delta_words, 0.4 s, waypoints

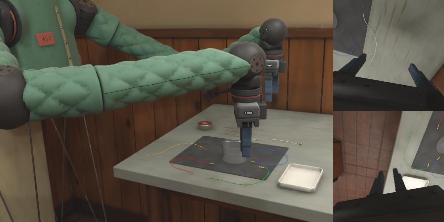R 167 359 866, 0 100 0, 9 0 100, 24. L 341 342 1302, 0 100 0, 42 0 91, 110. Camera 487, -2 28 96, 100 6 0

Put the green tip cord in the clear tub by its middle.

R right 33 down 93 away 71 ccw 16 L right 0 tipaway 0
